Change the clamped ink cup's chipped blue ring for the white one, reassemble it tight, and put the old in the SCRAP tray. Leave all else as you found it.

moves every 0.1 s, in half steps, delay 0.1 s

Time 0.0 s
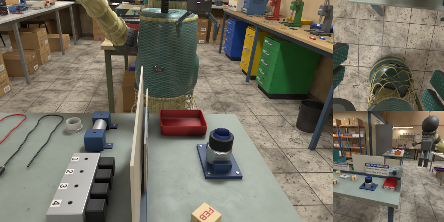C528 R526541474500600500401500515112e412498509

hold
B504500503
B515500510
B530500519
B543501527
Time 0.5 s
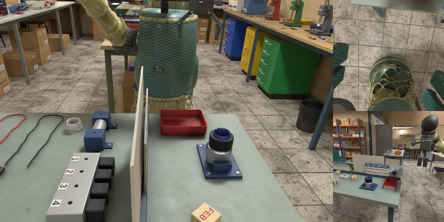C528 R528540471500600500401500513112e413498506

R503504494 B552502533
B558502535
R502500500 B559502535
B555502534
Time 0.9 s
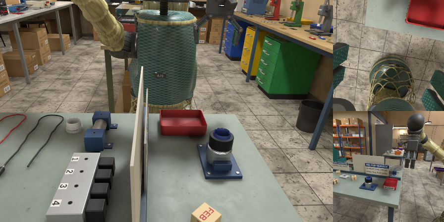C528 R541541451500600500400500503112e422498477

B547501529
B536501521
B522500514
R499498504
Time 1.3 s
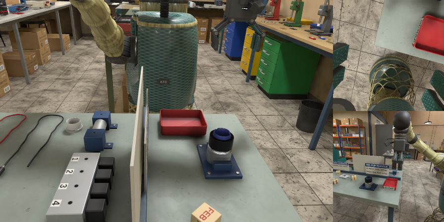C528 R552541437500600500400500495112e433498451

hold
hold
hold
hold
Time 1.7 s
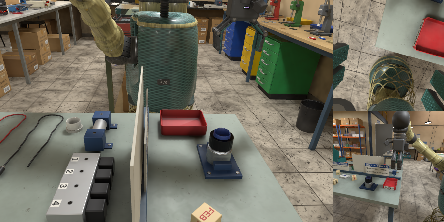C528 R553541437500600500400500495112e434498448

hold
Re499494497
hold
Re498488495
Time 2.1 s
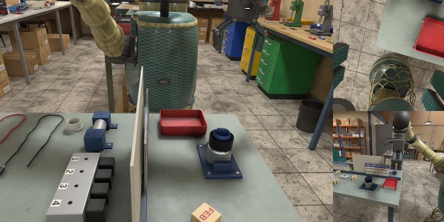C528 R553540437500600500400500495112e434498448

Re498484493
R500500500e496478492
Re497478490
Re497476490
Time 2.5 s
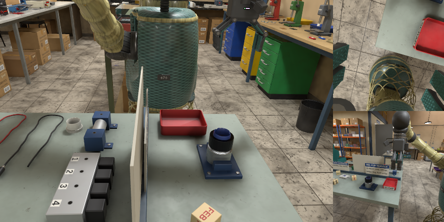C528 R553541437500600500400500494112e433493446

Re497476490
Re497476490
Re497476490
Re497476490
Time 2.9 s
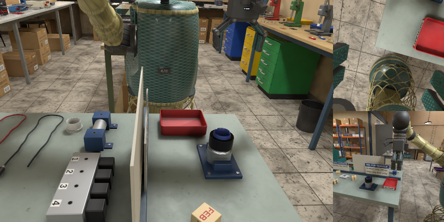C528 R553541437500600500400500495112e433489445

Re499476491
Re499476491
Re499476491
R499498502e499476491
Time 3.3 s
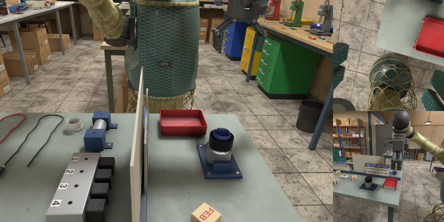C528 R553541437500600500400500495112e433484443

Re499478491
Re501482492
Re500486494
hold
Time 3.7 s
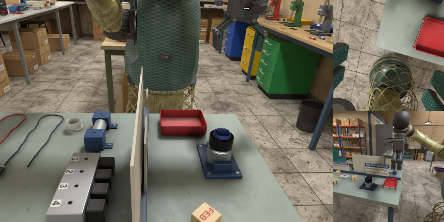C528 R553541437500600500400500495112e433479441

hold
hold
hold
hold
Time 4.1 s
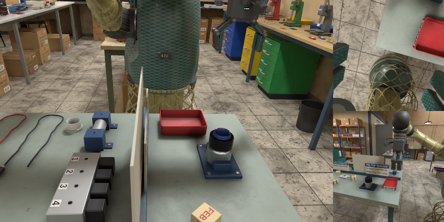C528 R553541437500600500400500495112e433479441

R492508482500518500468
R482518462500542500500
R479522448500568500500
R480522444500586500500
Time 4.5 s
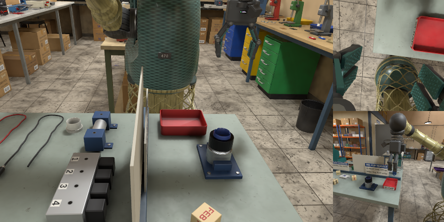C528 R550543431500600500401500516079e431478441

R486518446498596499500
R487514453498598499500
R490512458500600500500e510464519
R490512458500600500500
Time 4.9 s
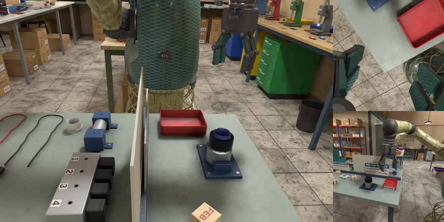C528 R547547420500600500436500577080e430474444

R491512461499598502500
R491512461498598499500
R491512461498600499500
R489512460498600499500
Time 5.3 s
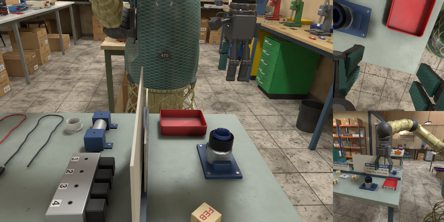C528 R545550411500600500505500600080e433467448

R491512461500598500500e526468522
R491512461500598500500
R488512462497600501500
R488514462497600501500
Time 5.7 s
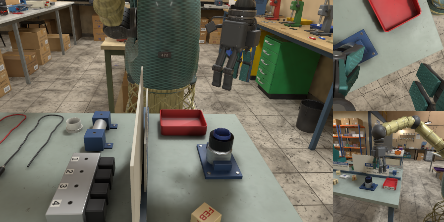C528 R542554402500600500578500562080e440460453

R488512462498598499500
R490514462498598499500e539478521
R491514461498600499500e546478521
R490516462500600500500e546484519
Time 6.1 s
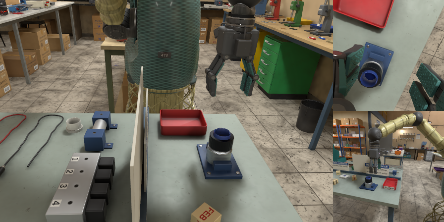C528 R540556394500600500600500502080e446456456

R489516460500598500500
R488518462499598502500
R490518462497600501500
R490518462497598501500
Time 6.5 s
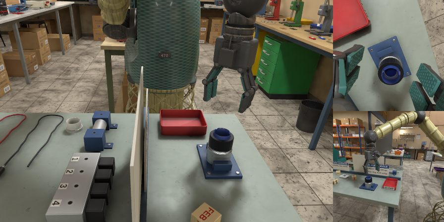C528 R538561385500600500568500427080e458454460

R490520462498594499500e525510494
R491524465498590499500e500524477
R491526471500572500500e486530469
R494526481500550500500e481530472
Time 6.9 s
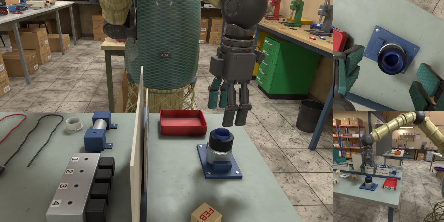C528 R536565378500600500515500401080e461456458

R499516491498528499500e485518482
Re494508494
hold
hold
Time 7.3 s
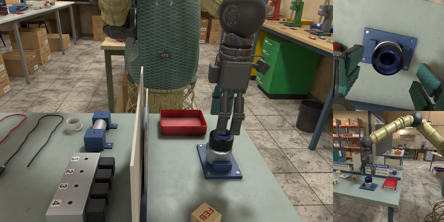C528 R536568376500600500498500400080e459461454

R499518502e490514486
R501538504e482528474
R499548502e490528475
R500542500e500522483
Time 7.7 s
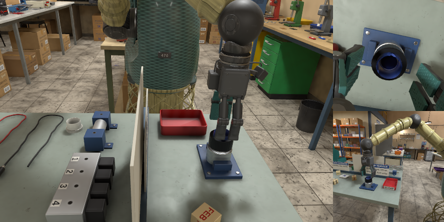C528 R536573376500600500498500400080e457463451

R502532501
R502522501
R500514500
R499508502
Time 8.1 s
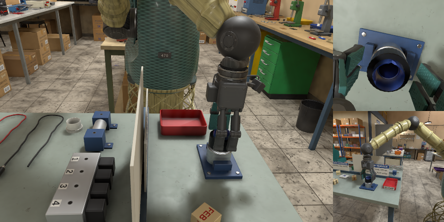C528 R536580376500600500498500400080e457467449

hold
hold
R500500500500500500466
hold
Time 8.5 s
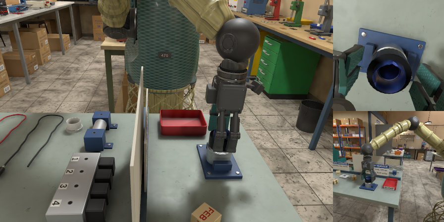C528 R536580376500600500498500400080e457467448

hold
hold
hold
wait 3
R501500503502484501500
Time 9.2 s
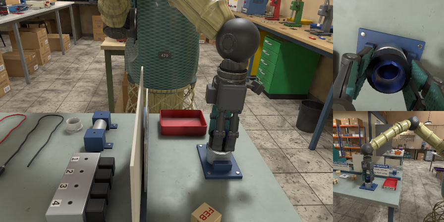C528 R536580376500600500498500400056e457467448

R501500503502468501500
R501500503502450501500
R501500503502432501500
R501500503502414501500
